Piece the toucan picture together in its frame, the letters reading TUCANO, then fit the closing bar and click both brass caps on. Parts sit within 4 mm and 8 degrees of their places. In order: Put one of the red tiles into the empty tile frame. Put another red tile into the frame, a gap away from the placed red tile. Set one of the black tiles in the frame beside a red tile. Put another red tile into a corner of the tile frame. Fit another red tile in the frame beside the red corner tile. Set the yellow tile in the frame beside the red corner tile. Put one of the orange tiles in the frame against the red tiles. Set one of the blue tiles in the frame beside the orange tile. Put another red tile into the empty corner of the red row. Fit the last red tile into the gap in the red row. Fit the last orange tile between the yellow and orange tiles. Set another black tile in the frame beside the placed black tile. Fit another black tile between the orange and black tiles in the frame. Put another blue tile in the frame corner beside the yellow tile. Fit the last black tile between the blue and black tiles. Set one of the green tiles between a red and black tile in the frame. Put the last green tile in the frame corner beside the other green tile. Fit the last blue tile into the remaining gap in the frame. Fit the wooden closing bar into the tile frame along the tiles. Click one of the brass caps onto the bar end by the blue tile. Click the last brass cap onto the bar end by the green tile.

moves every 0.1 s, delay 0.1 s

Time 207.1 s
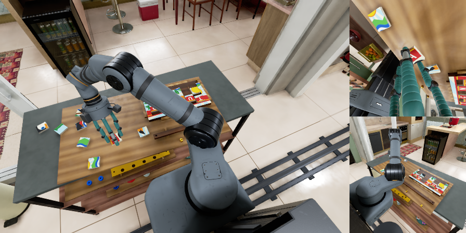C555 R435671340525590465444543571058e465578344

R547500545500473498500
R547500545500474497500
R547500545500474497500
R546500545500474498500
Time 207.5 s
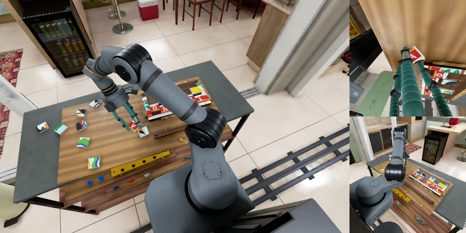C555 R455671360539589477422545544058e472575350

R546500545501474498500e521496509
R545500545501474498500e523496508
R545500545500474498500e525494508
R544501544500474498500e525494508
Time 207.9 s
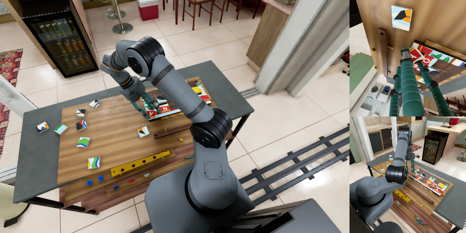C555 R475671380546589494412547510058e482573354

R542502543501475498500e528494505
R537503538501478499500
R531503531501482499500
R521503521501487499500
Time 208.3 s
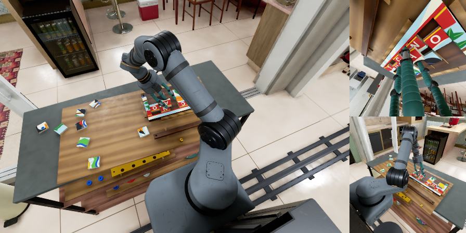C555 R493672397547588511415548480058e493571357

R511502512501493499500
R504500505500497500500
R501500501500499500500
hold
